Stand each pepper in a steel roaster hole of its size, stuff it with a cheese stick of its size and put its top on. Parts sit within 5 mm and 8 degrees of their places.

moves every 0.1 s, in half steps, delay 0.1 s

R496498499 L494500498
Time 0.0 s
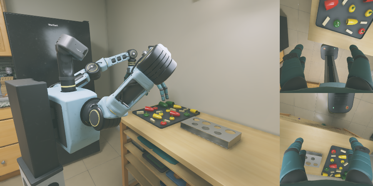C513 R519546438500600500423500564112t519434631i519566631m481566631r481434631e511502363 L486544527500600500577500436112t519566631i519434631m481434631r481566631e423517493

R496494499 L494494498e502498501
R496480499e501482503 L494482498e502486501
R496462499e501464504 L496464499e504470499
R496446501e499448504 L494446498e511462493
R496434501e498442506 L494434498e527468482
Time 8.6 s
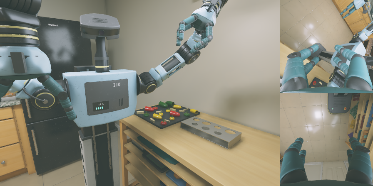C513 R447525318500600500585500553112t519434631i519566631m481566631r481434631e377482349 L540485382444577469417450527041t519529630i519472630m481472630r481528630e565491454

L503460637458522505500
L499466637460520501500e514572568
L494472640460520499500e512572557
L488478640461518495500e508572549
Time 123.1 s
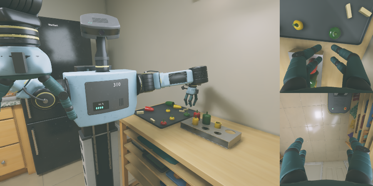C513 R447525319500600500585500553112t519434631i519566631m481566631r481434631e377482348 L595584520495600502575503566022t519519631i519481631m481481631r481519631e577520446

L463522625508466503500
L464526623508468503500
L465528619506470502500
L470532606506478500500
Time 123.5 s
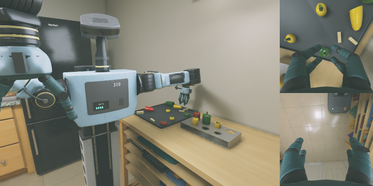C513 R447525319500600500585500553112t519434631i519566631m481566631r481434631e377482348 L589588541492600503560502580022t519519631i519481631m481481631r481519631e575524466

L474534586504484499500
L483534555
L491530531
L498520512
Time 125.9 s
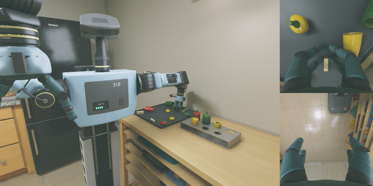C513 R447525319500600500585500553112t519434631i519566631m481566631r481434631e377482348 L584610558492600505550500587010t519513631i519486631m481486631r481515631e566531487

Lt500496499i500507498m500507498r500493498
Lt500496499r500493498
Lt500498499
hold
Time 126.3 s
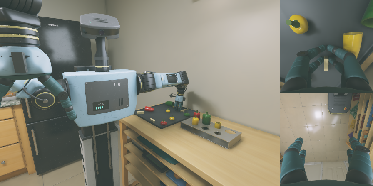C513 R447525319500600500585500553112t519434631i519566631m481566631r481434631e377482348 L584610558492600505550500587000t519509630i519493629m481488630r481513631e566531487

Lt500503501i500496502m500501501r500498501
hold
Lm500502501r500497501
Lm500502500r500497500
hold
Lm500503499r500496499
L497502501
L497492501
L498478499
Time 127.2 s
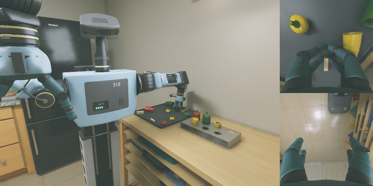C513 R447525319500600500585500553112t519434631i519566631m481566631r481434631e377482348 L584609558492600505550500587006t519511631i519489631m481487632r481513632e566531487

L500450494504500501500m500504499r500495498
L504428482506504502500
L513412458514510503500m500505498r500494498
L522412431523518506500e551472372
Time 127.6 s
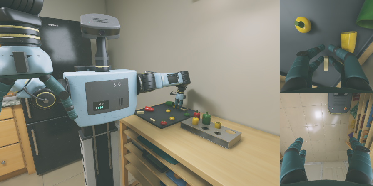C513 R447525319500600500585500553112t519434631i519566631m481566631r481434631e377482348 L585603558491599507550499587006t519512631i519489631m481487632r481513632e569529483

L533422406537526509500m500506498e550476325
L539436387546532514500m500506498r500494498e535486302
L542450373551534518500r500494497e511506290
L541458368552536520500
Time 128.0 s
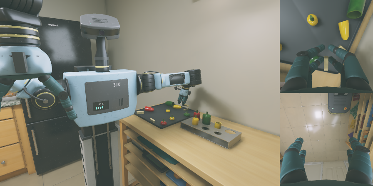C513 R447525319500600500585500553112t519434631i519566631m481566631r481434631e377482349 L590589544490596526561485578006t519512631i519489631m481487632r481513632e577525457

L541464368551536524500m500507497
L543466369552534527500r500493497
L543468369552530528500
L543470369553528531500m500507497
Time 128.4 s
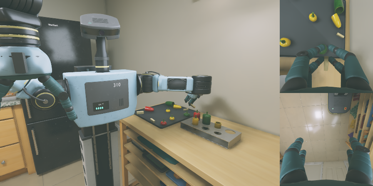C513 R447525318500600500585500553112t519434631i519566631m481566631r481434631e377482349 L598582523488581557578473556006t519512631i519489631m481487631r481513631e572530423

L543472369552526533500
L543474369551524535500m500508497
L545474370551522537500r500492497
L545476372551518537500
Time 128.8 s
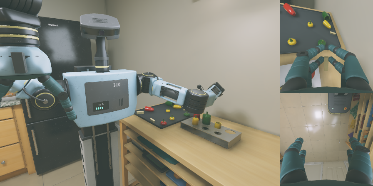C513 R447525318500600500585500553112t519434631i519566631m481566631r481434631e377482349 L605576501486557581590474534006t519512631i519489631m481487631r481512631e558545404

L546478372550516539500
L546482372550514539500m500509497
L543492375545510535500r500491497
L539506387537506528500
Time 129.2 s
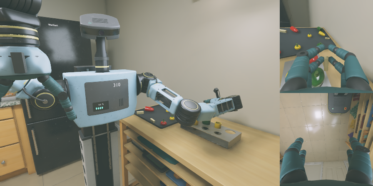C513 R447525318500600500585500553112t519434631i519566631m481566631r481434631e377482349 L613572479486528595597488519006t519512631i519489631m481488631r481512631e550556400

L531526411527504520500
L521542440516502514500
L511546468
L505540487503500503500m500510496r500490497
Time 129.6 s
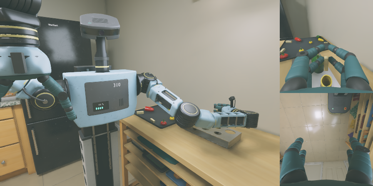C513 R447525318500600500585500553112t519434631i519566631m481566631r481434631e377482349 L619574462486508599599499514006t519512631i519489631m481488631r481512631e551560404

L501526498
hold
hold
Lr500490496
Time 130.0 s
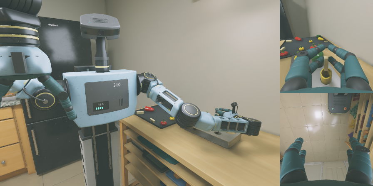C513 R447525319500600500585500553112t519434631i519566631m481566631r481434631e377482349 L620580460486507599599500514006t519512631i519489631m481488631r481512632e553561406

Lm500511496
hold
L497500501496500499500
L499502504492500499500r500489495
L498504506486500497500
L497504509480500497500m500512496
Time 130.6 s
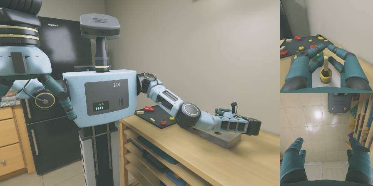C513 R447525318500600500585500553112t519434631i519566631m481566631r481434631e377482349 L620580460486509599599500514006t519512631i519489631m481488631r481512632e553561406

L497504509476500496500m500512495
L497504509478500497500
L498512506484500497500
L498520499490500499500m500512495
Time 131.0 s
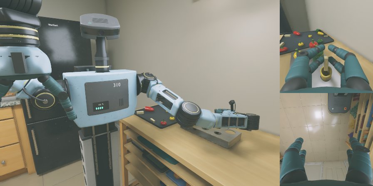C513 R447525318500600500585500553112t519434631i519566631m481566631r481434631e377482349 L620581461486521597599500514006t519512631i519489631m481488632r481512631e552558404

L500526494
L500526494r500488495
L500522494m500513495
L499518496t500506500i500493500m500506495r500494495
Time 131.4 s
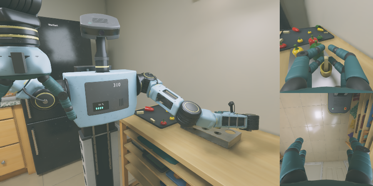C513 R447525318500600500585500553112t519434631i519566631m481566631r481434631e377482349 L620585461486525596599500514006t519512631i519489631m481488631r481512631e552558404

Lt500508500i500491500m500503496r500498496
L498504499m500501496r500499496
Lm500500497r500500497
Lm500499498r500501498
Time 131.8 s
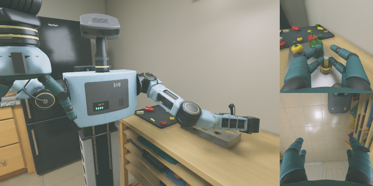C513 R447525318500600500585500553112t519434631i519566631m481566631r481434631e377482349 L620588460486525596599500514020t519518631i519482631m481487629r481513629e553559405

Lm500498500r500501500
Lm500498501r500502501
Lm500496502r500504502
Lm500496503r500504503
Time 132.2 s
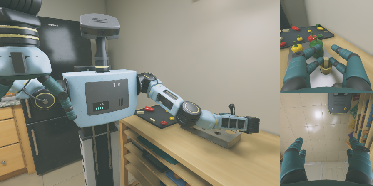C513 R447525318500600500585500553112t519434631i519566631m481566631r481434631e377482349 L620588460486525596599500514023t519519631i519480631m481485628r481515628e553559405

Lm500496502r500504502
hold
hold
hold
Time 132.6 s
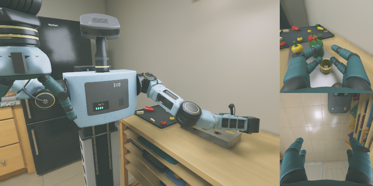C513 R447525318500600500585500553112t519434631i519566631m481566631r481434631e377482349 L620588460486525596599500514023t519519631i519480631m481481631r481519631e553559405

hold
hold
hold
hold
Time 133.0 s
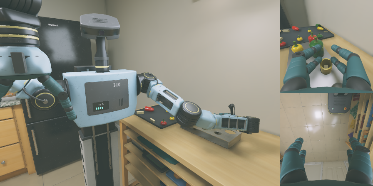C513 R447525318500600500585500553112t519434631i519566631m481566631r481434631e377482349 L620588460486525596599500514023t519519631i519480631m481481631r481519631e553559405

hold
L497486501
L497472503t500506500i500494500m500493500r500507500
L494450506t500516500i500485500m500484500r500516500
L487432512499500497500
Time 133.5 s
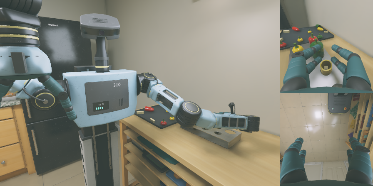C513 R447525318500600500585500553112t519434631i519566631m481566631r481434631e377482349 L620585460486525596599500514028t519522631i519478631m481478631r481522631e552559404

L471428528498498495500t500510500m500489500
L453434543494496492500r500505500
L431454565489492488500
L414474582485490482500
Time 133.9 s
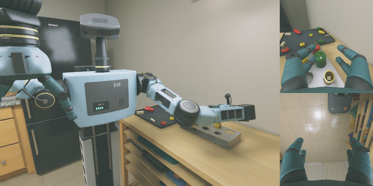C513 R447525318500600500585500553112t519434631i519566631m481566631r481434631e377482349 L615574465486528595599497515053t519535631i519466631m481465631r481535631e549555399

L402496593480486478500i500499500
L399508596479484476500
L397516596478482473500e486480485
L399518596478480473500
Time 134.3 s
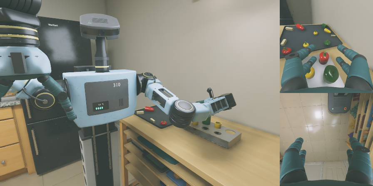C513 R447525318500600500585500553112t519434631i519566631m481566631r481434631e377482349 L599573480484541590596487524053t519535631i519465631m481465631r481535631e542554394

L396520597477478475500
L398520598477476475500
L398520598477474475500
L399520596478474478500
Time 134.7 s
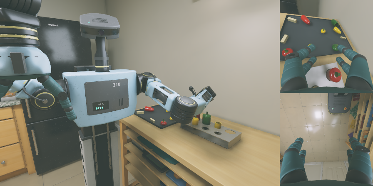C513 R447525318500600500585500553112t519434631i519566631m481566631r481434631e377482349 L582577496480556581590477538053t519535631i519465631m481465631r481535631e543549393

L397520596478472478500
L396520597477472479500
L396520597477470479500
L396522597477470481500
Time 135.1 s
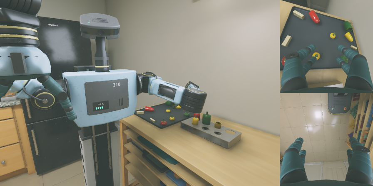C513 R447525318500600500585500553112t519434631i519566631m481566631r481434631e377482349 L564580512476568569579472555054t519535631i519465631m481465631r481535631e555541399

L396522597479468482500
L396522597478468484500
L396522597480468485500
L398522598480468485500
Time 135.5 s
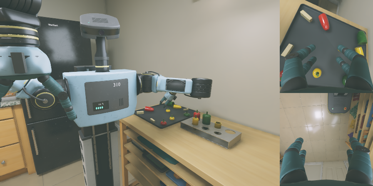C513 R447525318500600500585500553112t519434631i519566631m481566631r481434631e377482349 L547584528472579554564473572054t519535631i519465631m481465631r481535631e571532420

L396522597481466487500
L396522597481466489500
L396520597484470492500
L399518596487474494500
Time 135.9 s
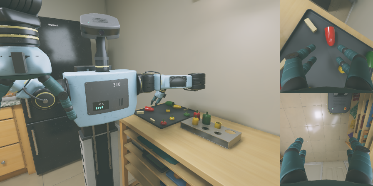C513 R447525319500600500585500553112t519434631i519566631m481566631r481434631e377482348 L530589544469587538546479586054t519535631i519465631m481465631r481535631e577529450

L407516586491482495500
L419514576495488496500
L440512557
L458508541
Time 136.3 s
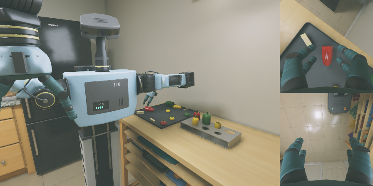C513 R447525319500600500585500553112t519434631i519566631m481566631r481434631e378482348 L515591558467590530536483592054t519535631i519465631m481465631r481535631e572530475

L478504522
hold
hold
hold
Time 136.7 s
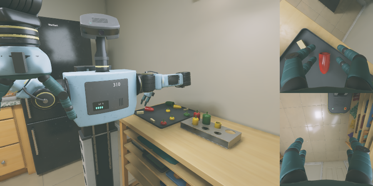C513 R447525319500600500585500553112t519434631i519566631m481566631r481434631e377482348 L511592562468590530536483592054t519535631i519465631m481465631r481535631e569530482

hold
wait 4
L498510499
L500520500
L500538500
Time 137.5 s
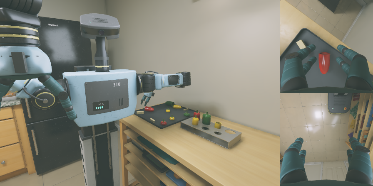C513 R447525319500600500585500553112t519434631i519566631m481566631r481434631e378482348 L511593562468590530536482592054t519535631i519465631m481465631r481535631e569530482

L500548500
L500552500
L500546500
L498534499
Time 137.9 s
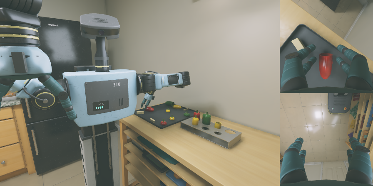C513 R447525319500600500585500553112t519434631i519566631m481566631r481434631e378482348 L511601562468590530536483592054t519535631i519465631m481465631r481535631e568531483

L498524499
L498514499
hold
hold
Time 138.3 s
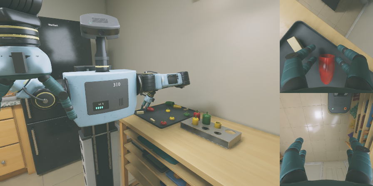C513 R447525319500600500585500553112t519434631i519566631m481566631r481434631e378482348 L511605562468590530536482592054t519535631i519465631m481465631r481535631e567531485

Lt500495500i500505500m500505500r500495500
hold
Lt500495500i500505500m500505500
Lt500495500i500505500m500505500r500495500
Lt500495500i500505500m500505500r500495500
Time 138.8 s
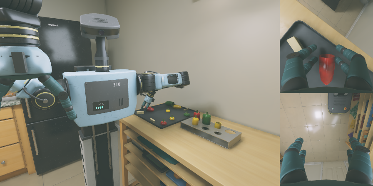C513 R447525319500600500585500553112t519434631i519566631m481566631r481434631e378482348 L511605562468590530536482592045t519531631i519469631m481469631r481531631e567531485

Lm500505500r500495500
Li500503499m500503499
Lt500496499i500507498m500508498r500492498
Li500507498
